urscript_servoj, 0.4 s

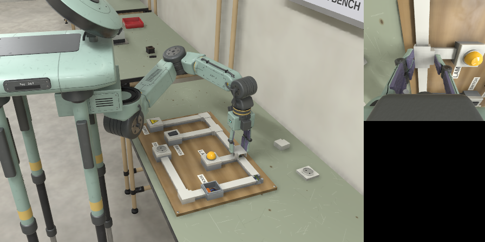R joints -53 107 80 117 -109 -90 14, 639 -63 71, 1 0 -100, -99 -17 0, 43. Torso joints 612. Base. Camera 219 -1154 876, 16 84 -52, 98 -18 0
servoj([-0.9235, 1.8738, 1.4042, 2.0467, -1.9111, -1.5715, 0.2521])
rq_move(163)
set_torso([0.612])
set_base([0.000, 0.000, 0.0000])

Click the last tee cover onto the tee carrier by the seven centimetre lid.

servoj([-0.9182, 1.8658, 1.4163, 2.0419, -1.9051, -1.5713, 0.2550])
rq_move(184)
set_base([0.000, 0.000, 0.0001])
